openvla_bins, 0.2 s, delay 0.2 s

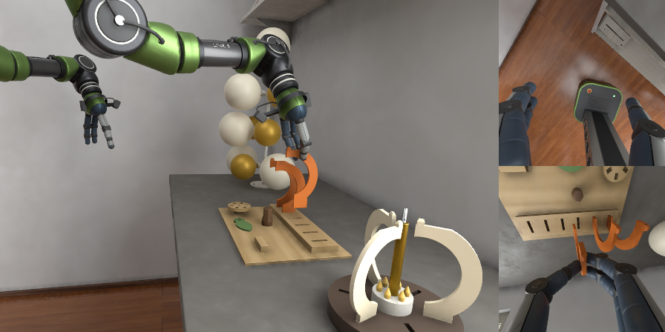R 121 -30 781, 25 89 37, -29 -29 91, 0, tips 0 -7 145, 12 9 146, -12 10 146. L -477 -78 1069, 4 97 25, 73 14 -67, 126, tips 0 75 145, 12 -74 147, -12 -74 147. Camera 1098, 5 -98 -19

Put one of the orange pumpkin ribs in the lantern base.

149 133 93 117 120 122 0 128 128 128 128 128 128 128 128 128 128 128 128 128 128 128 255 128 128 128 128 128 128 128 128 128
